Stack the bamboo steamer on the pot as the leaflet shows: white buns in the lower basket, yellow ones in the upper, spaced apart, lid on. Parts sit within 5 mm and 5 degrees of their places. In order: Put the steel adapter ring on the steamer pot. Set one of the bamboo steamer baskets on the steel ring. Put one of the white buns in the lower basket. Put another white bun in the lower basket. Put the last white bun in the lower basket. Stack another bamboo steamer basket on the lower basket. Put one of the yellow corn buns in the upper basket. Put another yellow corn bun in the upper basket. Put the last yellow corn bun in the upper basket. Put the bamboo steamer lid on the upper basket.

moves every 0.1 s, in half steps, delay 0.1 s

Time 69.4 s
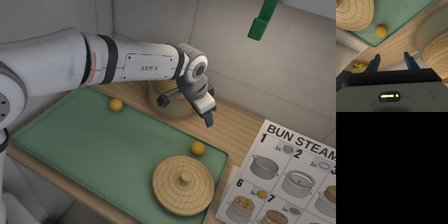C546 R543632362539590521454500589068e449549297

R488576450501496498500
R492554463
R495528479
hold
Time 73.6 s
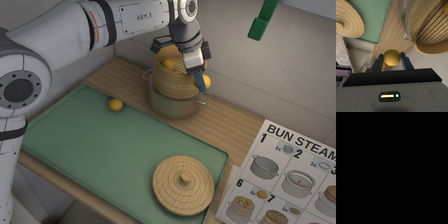C546 R539602385545589496508500600048e454555315

R475492604500530500500
R476510595500524500500
R482520572501516498500
R488524550501510498500
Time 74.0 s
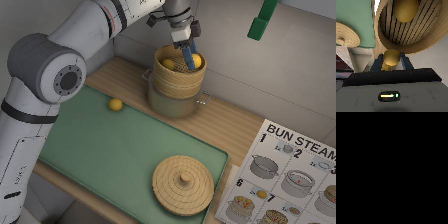C546 R534604405544589488527500596048e459568334

R494514523500506500500
R500506507500502500500
R502500501
hold
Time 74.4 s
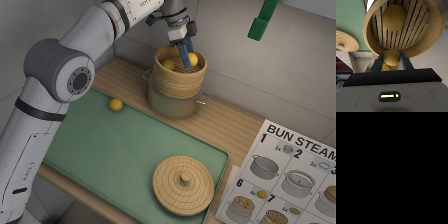C546 R533605406544589487528500596048e459571337

hold
hold
hold
R500518500
R502538501
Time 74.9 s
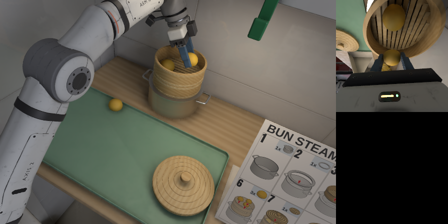C546 R534605407544589487528500596048e459570336

R502556501
R501558498
R499550497
R498536499
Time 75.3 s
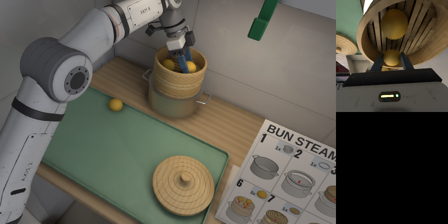C546 R534616407544589487528500596048e459569335

R499518502
R499506502
hold
hold
R500500500
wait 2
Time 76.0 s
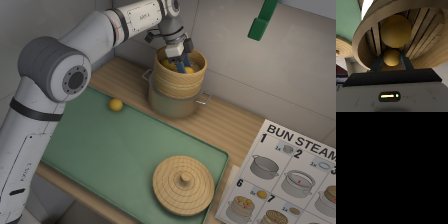C546 R534619406544589487528500596048e459569335

hold
R500500500500500500508
hold
hold
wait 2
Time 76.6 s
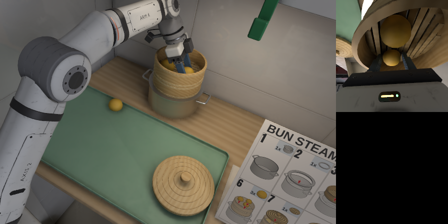C546 R534619406544589487528500596056e459569335

hold
R500480500
R500460500
R499444497
R497442491
R487450469500494500500
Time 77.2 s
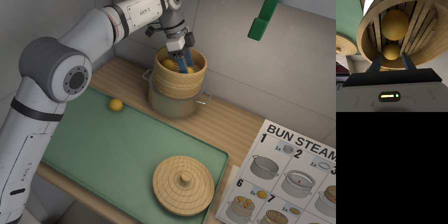C546 R534609406544589487528500596056e459569335

R471460446500484500500
R451470430500466500500
R433478428499448502511
R420490436499438502500
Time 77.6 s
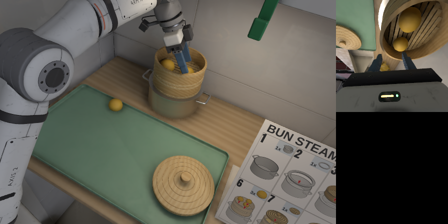C546 R525603394545589497507500600056e448555317

R414500449499436502500
R412520469499436502500
R414538485499436502500
R416556499499438502500
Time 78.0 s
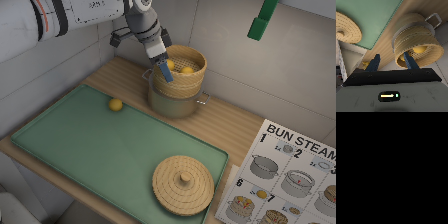C546 R508606386542589516462501593067e435546297

R418568507499438502500
R417578511499440502500
R417582511501444503500
R416582513501452503500
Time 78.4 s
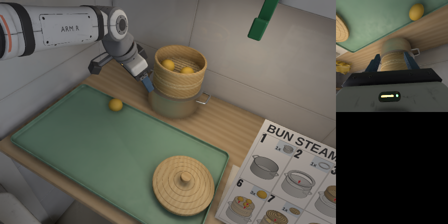C546 R491621388531589532428501569067e430544290

R417582516499460502500
R420580521499470502500
R428578524499476502500
R443564524501484503500
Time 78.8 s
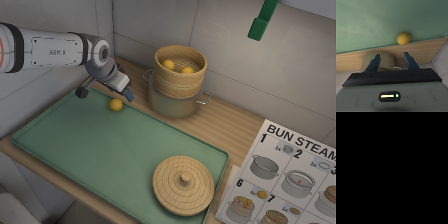C546 R477636391524590537415501553067e429544292

R461548522502490501500
R479524513
hold
hold
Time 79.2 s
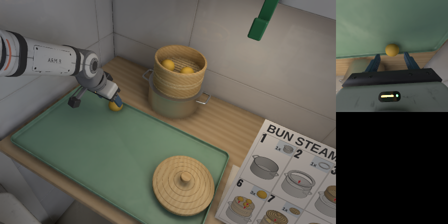C546 R470644394521590539412500547067e429545295

hold
hold
R504512508
R510528514
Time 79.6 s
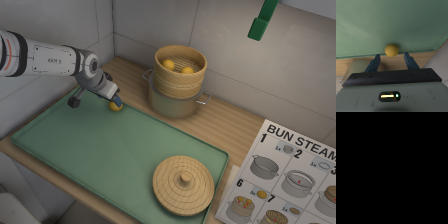C546 R470646395521590539412500547067e430545296

R514546522
R514552522
R511546520
R509534516
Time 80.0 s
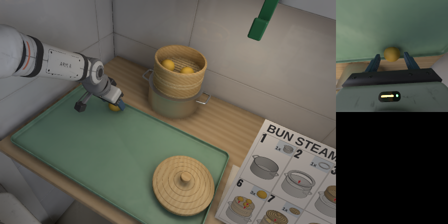C546 R472654399521590539412500547067e433547305

R504516508500500500500
hold
R500500500
hold
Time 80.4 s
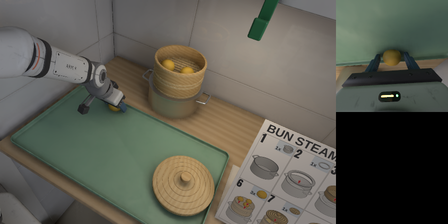C546 R473656400521590539412500547067e434548307

hold
R500498500500500500480
hold
R500500500
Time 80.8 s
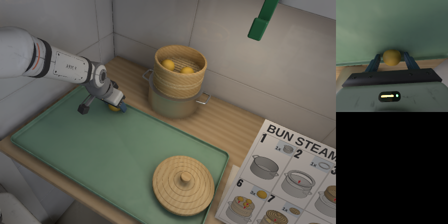C546 R473656400521590539412500547061e434548307

hold
hold
hold
hold
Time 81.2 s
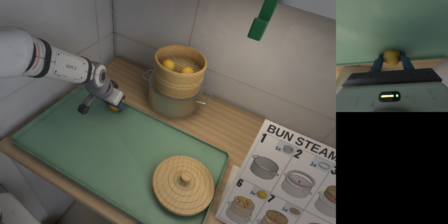C546 R473656400521590539412500547048e434548307

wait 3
R501486498
R504470498
R514448500
R524436500
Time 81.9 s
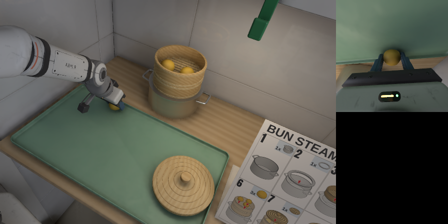C546 R473653400521590539412500547048e433547304

R534418496500502500500
R537404492500504500500
R540396488500506500500
R539396485500506500500
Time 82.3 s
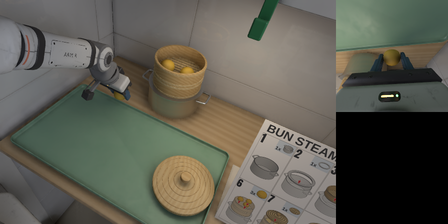C546 R480636399521590539413500549048e432546298

R542398485500506500500
R546398486498506499500
R555404494500506500500
R564412505500506500500
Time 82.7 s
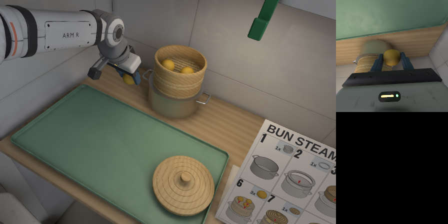C546 R491612396523590537415500553048e432545294

R578434524500506500500
R586456544498506499500
R590480559500506500500
R589494568501506498500
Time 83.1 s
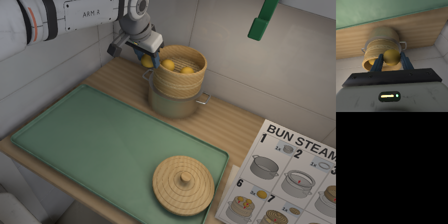C546 R505603402524590536417500555048e441549305

R587504571501506498500
R583510574501504498500
R576512569501504498500
R570510560
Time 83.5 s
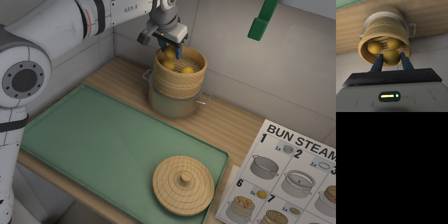C546 R524604418525590535419500559048e455559322

R553506546
R538504533
R519500518
hold
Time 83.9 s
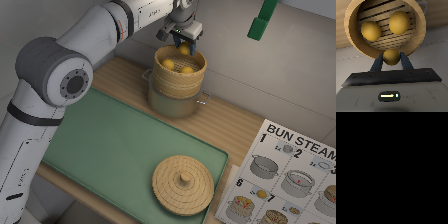C546 R532605426526590535419500559048e462568331

hold
hold
hold
R500518500
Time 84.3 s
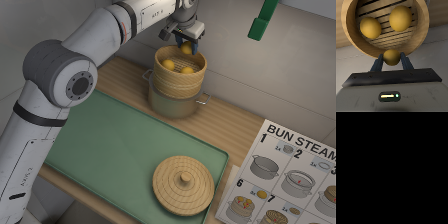C546 R532605426526590536419500559048e462568331

R500536500
R500554500
R498558499
R498550499
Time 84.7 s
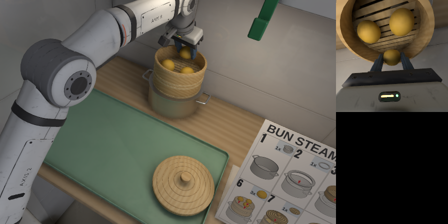C546 R532613426526590536419500559048e462567330

R500536500
R500518500
hold
hold
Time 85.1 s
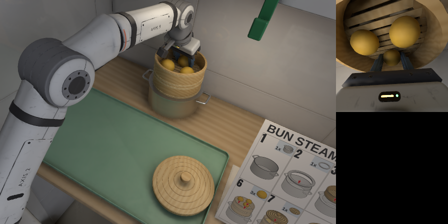C546 R532619426526590536419500559048e461567330

R500500500500500500500
hold
hold
hold
R500500500500500500509
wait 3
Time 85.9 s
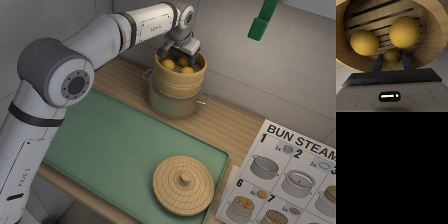C546 R532619426526590536419500559057e461567330

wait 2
R500480500
R500460500
R499442497
R498440492
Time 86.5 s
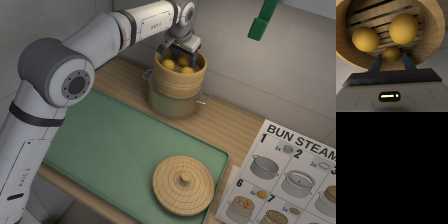C546 R532614426526589536419500559057e461567330

R499450470500502500500
R496464442
R495474412501504498500
R493480396501506498497
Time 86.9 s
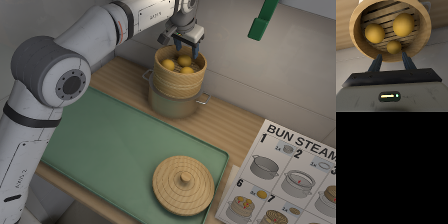C546 R532604416527589536420500560057e458560322

R492486388502508497500
R493492386502508497500
R492498383503510495500
R491502385503510495500
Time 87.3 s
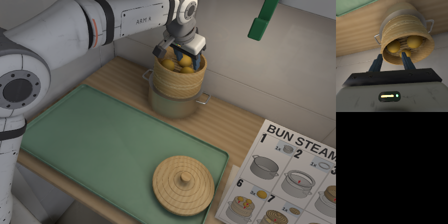C546 R531602393532587537424500565054e448550304

R491508385503512495500
R493512386503512495500
R493520389503512495500
R493524389503512495500
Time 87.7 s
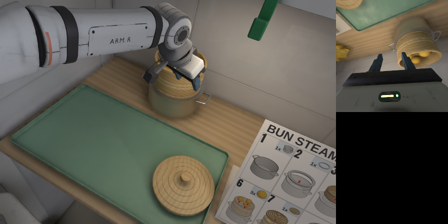C546 R529604372537585537429501570054e436545289

R492532391503512495500
R494538392505512496500
R493546396505512496500
R496554400503512495500
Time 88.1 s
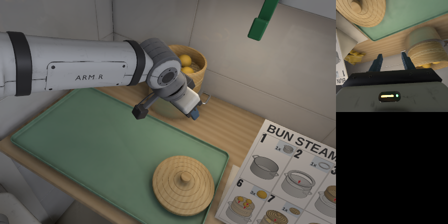C546 R528611350543582537434500576054e425543279

R494562406503512495500
R493568411503510495500
R495576419503510495500
R495578429502508497500
